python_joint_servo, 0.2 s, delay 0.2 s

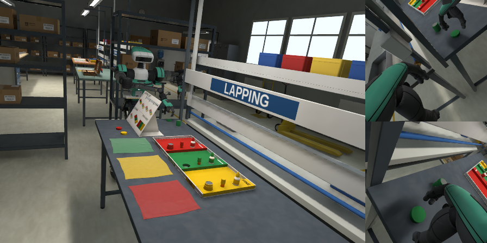R joints 87 3 -90 61 60 -55 40, 614 112 911, -1 0 -100, 90 44 -1, 68, tips 15 5 124, 24 89 126, 6 89 125, -10 41 66, -22 39 59. L joints 64 105 -57 138 75 -54 38, 391 321 1002, 0 0 -100, -100 9 0, 66, tips 15 -6 124, 24 -87 125, 6 -87 125, -10 -40 66, -21 -39 59. Torso joints 263. Base. Camera 2641 -806 1491, -85 45 -27, 44 89 11
right.servo_j([1.520, 0.061, -1.567, 1.069, 1.048, -0.963, 0.699])
right.gripper.move(0.068)
right.move_thumb(0.015, 0.005, 0.124)
right.move_index(0.024, 0.089, 0.126)
right.move_middle(0.006, 0.089, 0.125)
right.move_ring(-0.010, 0.041, 0.066)
right.move_little(-0.022, 0.039, 0.059)
left.servo_j([1.111, 1.839, -1.001, 2.416, 1.300, -0.937, 0.660])
left.gripper.move(0.066)
left.move_thumb(0.015, -0.006, 0.124)
left.move_index(0.024, -0.087, 0.125)
left.move_middle(0.006, -0.087, 0.125)
left.move_ring(-0.010, -0.040, 0.066)
left.move_little(-0.021, -0.039, 0.059)
torso.move(0.263)
base.move(0.000, 0.000, 0.000)

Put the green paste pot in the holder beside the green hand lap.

right.servo_j([1.504, -0.028, -1.547, 0.884, 1.080, -0.917, 0.589])
right.gripper.move(0.069)
right.move_index(0.024, 0.088, 0.126)
right.move_middle(0.006, 0.088, 0.125)
right.move_ring(-0.010, 0.041, 0.065)
right.move_little(-0.021, 0.039, 0.059)
left.move_index(0.024, -0.088, 0.125)
left.move_little(-0.021, -0.039, 0.060)
